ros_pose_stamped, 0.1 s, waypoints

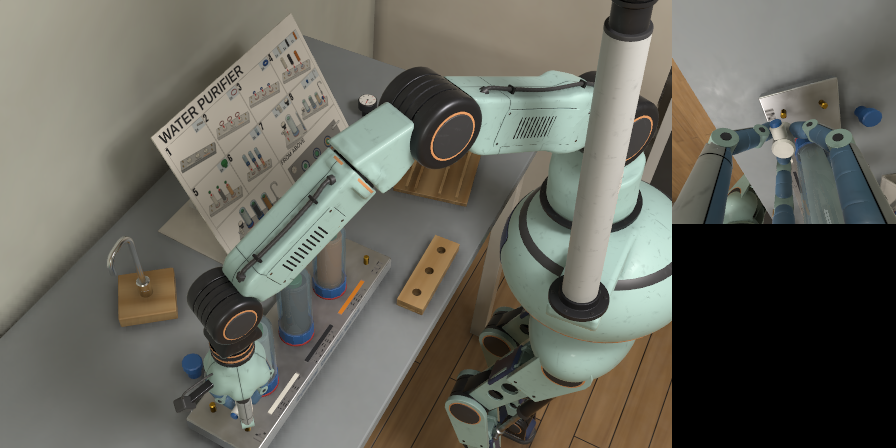R 287 580 106, 0 -1 -100, 70 -71 0, 17, tips 0 -16 145, 14 8 145, -15 8 145. Base. Camera -135 1033 1189, 33 -57 -75, -87 -50 0
pose: {position: {x: 0.2868, y: 0.5795, z: 0.1057}, orientation: {x: 0.925, y: 0.379, z: -0.002, w: 0.003}}
gripper: {position: 0.0167}
thumb: {thumb_x: 0.0000, thumb_y: -0.0164, thumb_z: 0.1453}
index: {index_x: 0.0138, index_y: 0.0077, index_z: 0.1455}
middle: {middle_x: -0.0146, middle_y: 0.0084, middle_z: 0.1455}
base: {forward: 0.0000, left: 0.0000, turn_left: 0.000}

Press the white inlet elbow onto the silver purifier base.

pose: {position: {x: 0.2875, y: 0.5822, z: 0.0717}, orientation: {x: 0.943, y: 0.333, z: -0.002, w: 0.000}}
gripper: {position: 0.0025}
thumb: {thumb_x: 0.0000, thumb_y: 0.0001, thumb_z: 0.1367}
index: {index_x: -0.0076, index_y: -0.0021, index_z: 0.1325}
middle: {middle_x: 0.0060, middle_y: -0.0050, middle_z: 0.1323}
base: {forward: -0.0001, left: 0.0003, turn_left: 0.000}
